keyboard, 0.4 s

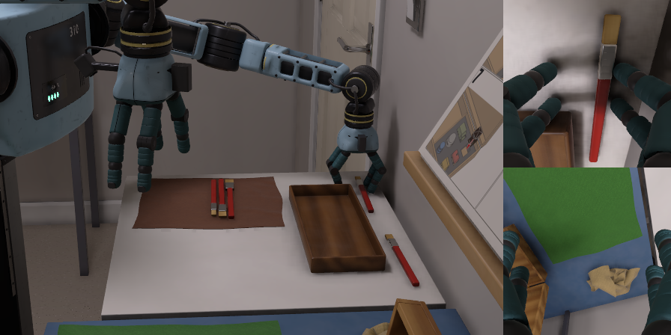R -120 355 912, 0 100 0, 27 0 96, 112, tips 19 -66 131, 19 66 131, -19 66 131, -19 -66 131. L 226 663 1567, 0 100 0, 100 0 8, 47, tips 19 30 131, 19 -33 131, -19 -33 131, -19 31 131. Base. Camera 678, 0 37 93, 100 -1 0

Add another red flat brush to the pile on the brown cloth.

L> x6 thumb 0 -5 0 index 0 -4 0 middle 0 3 0 ring 0 -5 0
